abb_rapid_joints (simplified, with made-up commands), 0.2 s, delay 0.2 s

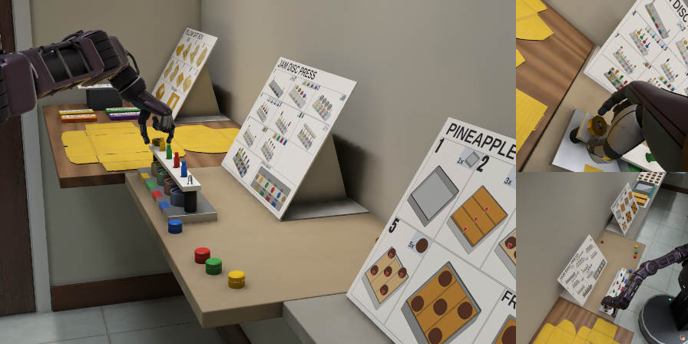R joints 96 -16 -116 39 78 -81 98, 625 79 88, 0 0 -100, 76 -65 0, 23, tips 9 15 104, 14 64 106, 5 36 56, -8 35 49, -18 34 45. Torso joints 578. Base. Camera -423 -1148 463, 72 63 -27, 66 -75 1
MoveAbsJ [96.3,-16.0,-115.6,39.0,78.0,-81.1,98.1], v10, fine, tool0;
g_MoveTo 22.6;
Set_thumb [9.0,15.1,103.9];
Set_index [14.2,64.2,105.6];
Set_middle [5.4,36.3,56.0];
Set_ring [-8.1,35.0,49.0];
Set_little [-18.5,34.5,44.8];
Set_torso [577.8];
Set_base [0.0,0.0,0.0];

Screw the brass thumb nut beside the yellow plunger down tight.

MoveAbsJ [97.5,-12.9,-115.3,45.2,77.1,-79.2,97.9], v150, fine, tool0;
g_MoveTo 22.7;
Set_thumb [12.5,14.9,104.3];
Set_index [12.7,64.0,105.6];
Set_middle [5.4,36.1,62.0];
Set_ring [-8.1,33.9,53.2];
Set_little [-17.5,32.9,49.1];
